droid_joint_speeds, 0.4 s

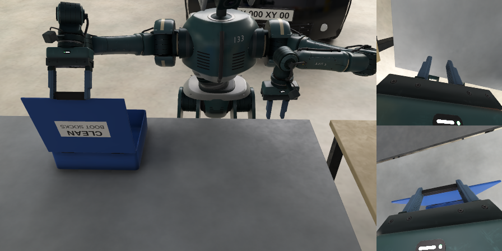R joints 107 61 -67 82 -100 95 19, 550 -415 339, 59 0 -81, 0 -100 0, 80. L joints 97 53 -80 128 103 -99 -100, 338 180 133, -1 -1 -100, 6 -100 1, 36. Torso joints 307. Base. Camera 1330 -73 831, -80 -3 -60, -3 100 -1

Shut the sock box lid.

[0.07, 0.41, 0.16, 0.62, 0.26, 0.34, 0.23, 0.45, 0.00, 0.00, 0.00, 0.00, 0.00, 0.00, 0.00, 0.67, 0.000, 0.000, 0.000, 0.000]
